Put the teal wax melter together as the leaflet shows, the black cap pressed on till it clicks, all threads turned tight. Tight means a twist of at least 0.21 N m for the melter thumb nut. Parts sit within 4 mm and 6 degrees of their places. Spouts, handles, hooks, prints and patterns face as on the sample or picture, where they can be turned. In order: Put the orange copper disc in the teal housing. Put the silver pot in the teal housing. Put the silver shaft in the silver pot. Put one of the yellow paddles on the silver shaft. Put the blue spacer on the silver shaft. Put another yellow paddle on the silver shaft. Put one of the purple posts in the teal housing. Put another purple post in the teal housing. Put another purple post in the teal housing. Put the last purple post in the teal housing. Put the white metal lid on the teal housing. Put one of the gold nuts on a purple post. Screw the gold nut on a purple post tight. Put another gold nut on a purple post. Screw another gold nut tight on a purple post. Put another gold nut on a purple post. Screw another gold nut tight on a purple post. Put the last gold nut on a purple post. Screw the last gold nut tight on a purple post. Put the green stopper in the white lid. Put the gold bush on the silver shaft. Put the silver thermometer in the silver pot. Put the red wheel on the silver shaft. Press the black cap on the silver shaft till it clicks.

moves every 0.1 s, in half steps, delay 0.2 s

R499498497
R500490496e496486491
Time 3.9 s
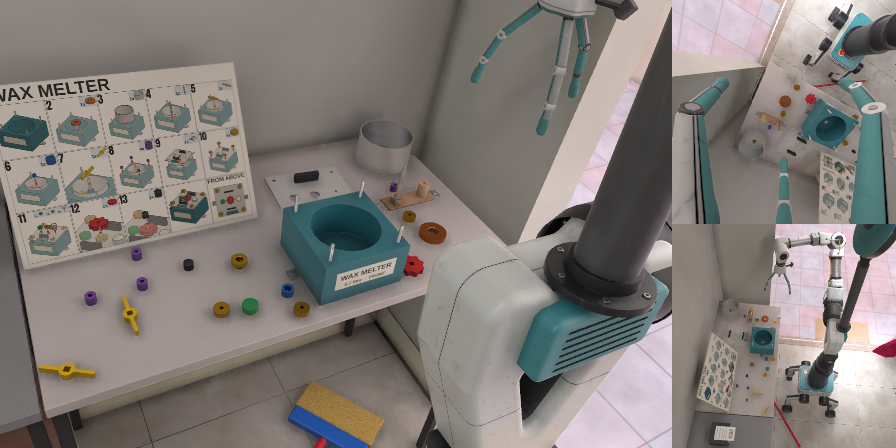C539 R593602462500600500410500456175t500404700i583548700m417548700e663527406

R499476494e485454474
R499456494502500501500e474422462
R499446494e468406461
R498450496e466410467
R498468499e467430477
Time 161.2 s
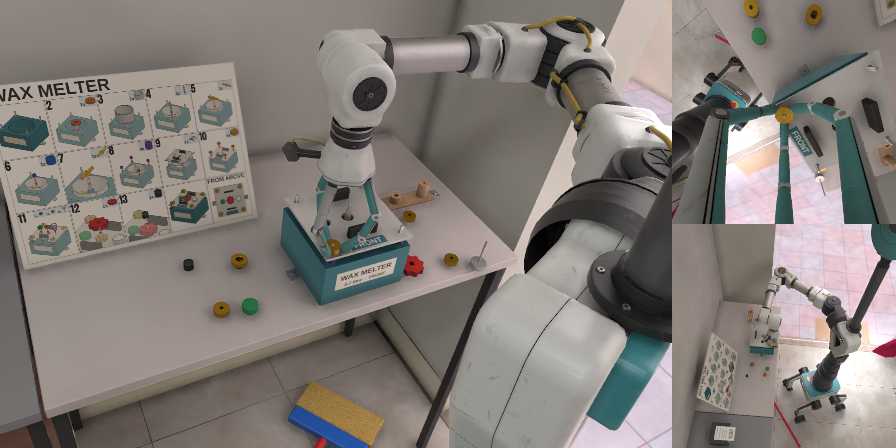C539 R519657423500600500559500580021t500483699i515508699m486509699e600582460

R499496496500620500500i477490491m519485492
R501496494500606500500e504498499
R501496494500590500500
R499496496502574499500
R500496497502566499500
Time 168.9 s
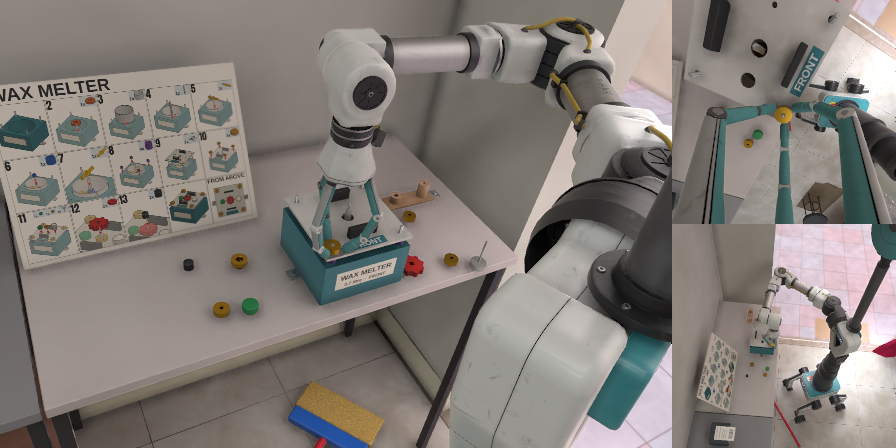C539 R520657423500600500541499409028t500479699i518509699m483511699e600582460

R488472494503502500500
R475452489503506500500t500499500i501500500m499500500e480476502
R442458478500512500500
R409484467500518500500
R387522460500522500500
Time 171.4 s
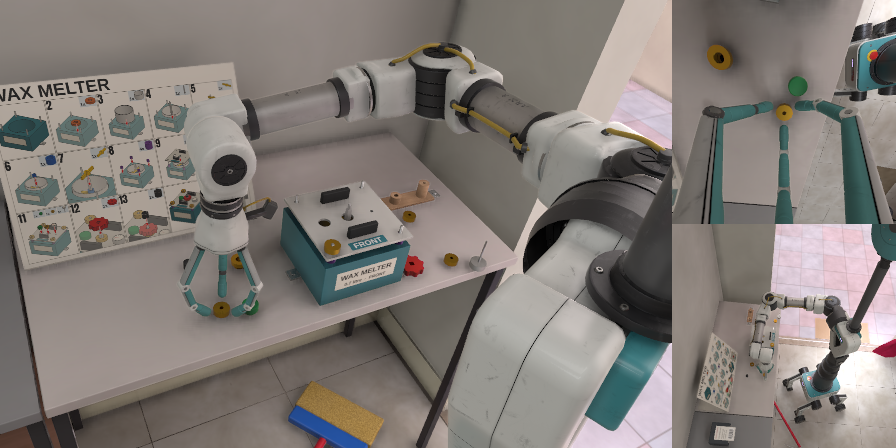C539 R477683409500600500511500401039t500474699i523513700m478513699e553595451

Rt500503500i497499500m502499500
Rt500505500i495498500m503498500
Rt500505500
Rt500505500i496497500m503498501
Rt500505500i496497500m503498501
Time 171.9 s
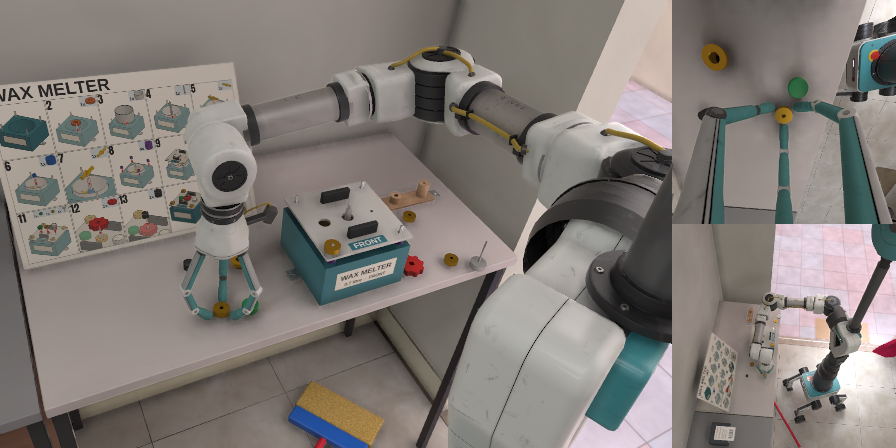C539 R477685409500600500511500401032t500478699i519511700m480511699e553596451

Rt500505500i496497500m504498500
Rt500500499i499500500m505497500
Rt500504499i495497498m506497498
Rt500508497i489494496m510494496
hold
hold
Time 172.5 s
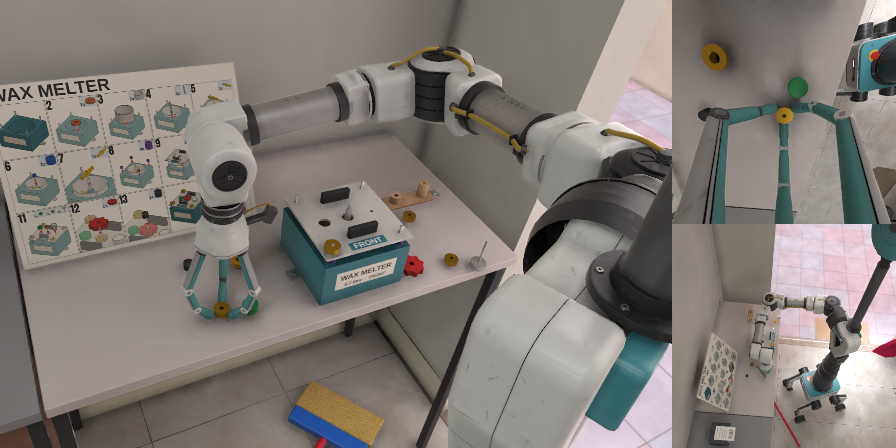C539 R477685409500600500511500401025t500481699i516509700m483509700e553596451

Ri490493496
hold
hold
R500470497
R504440502502496499500
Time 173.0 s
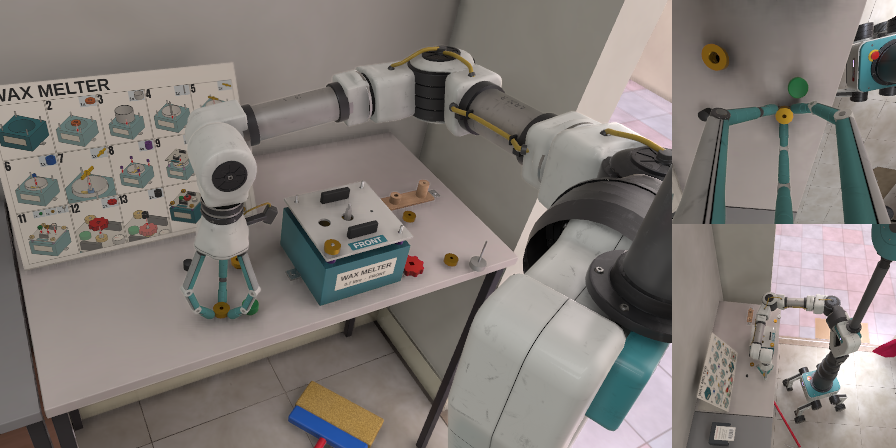C539 R477685409500600500511500401023t500483699i515509699m483509699e553596451

R514412522500494500500
R529402543500492500500
R544408572500492500500
R556418588500490500500t500508498i489493496m512494496
R561428599502490499500t500509497i488492495m513493495
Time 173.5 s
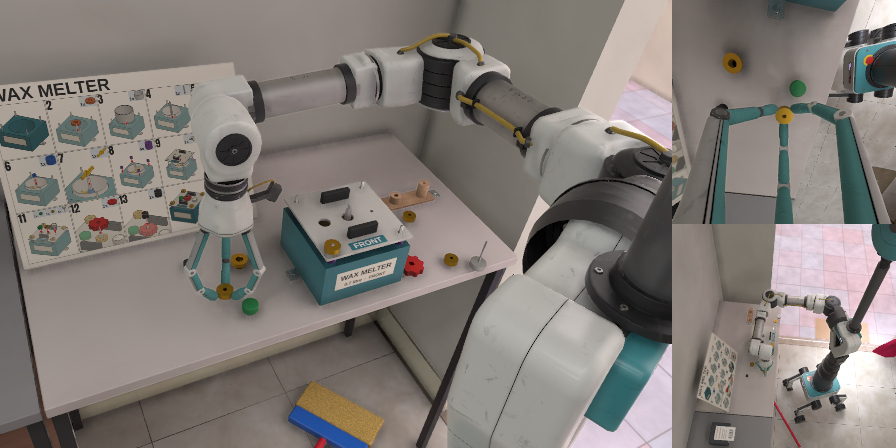C539 R479673412500600500513500401023t500483699i515509699m483509699e557590453

R564430602502488499500t500510497i486491495m514493495
R564432602500490497500e596466520
R564432602499490498500e591468513
R562434603500490500500i487491495
R560442597500490500500
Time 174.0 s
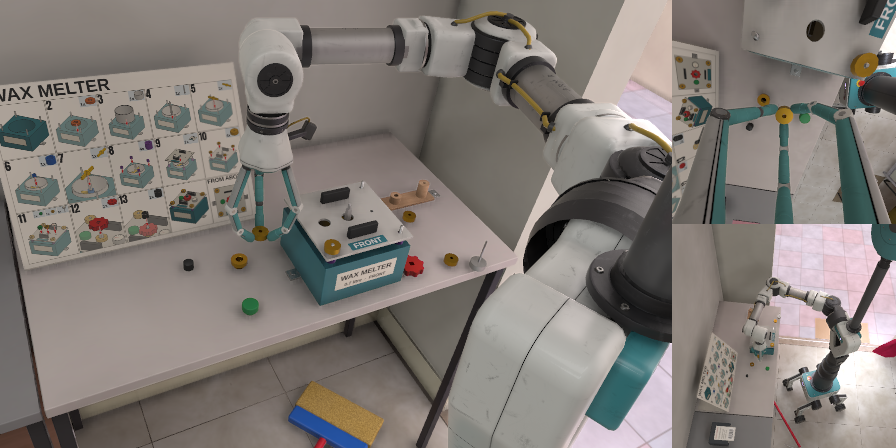C539 R490659430500600500520500402023t500483699i515509699m484509699e576582459

R552472579502492499500
R537504557502494499500
R521516532
hold
hold
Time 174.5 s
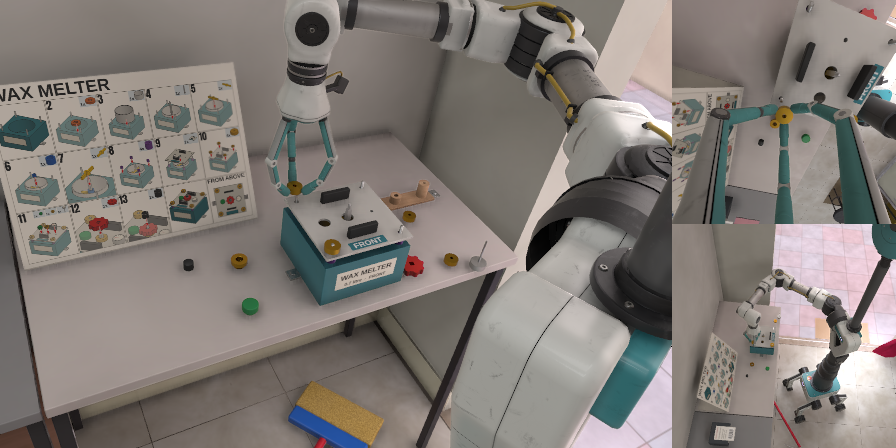C539 R502650451500600500527500404023t500483699i515509699m484509699e591579460

hold
hold
R500500497
R498504497
R498508497
R499510498
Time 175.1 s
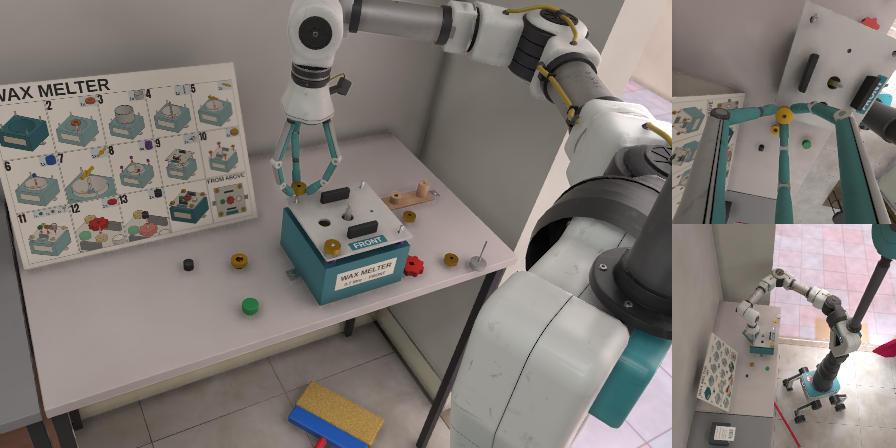C539 R504652453500600500528500404023t500483699i515509699m484509699e592580460

R499512498
R500512497
R500512497m513492495
R499510496
R500508497
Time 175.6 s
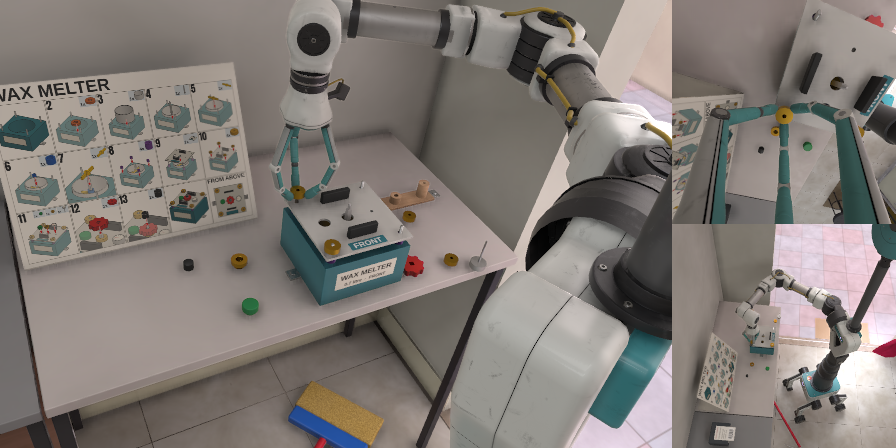C539 R503654454500600500528500404023t500483699i515509699m484509699e592581460

Rt500507499i491493497m509494497
hold
Rt500508498i490493496
Rt500507498i490494497m509495497
hold
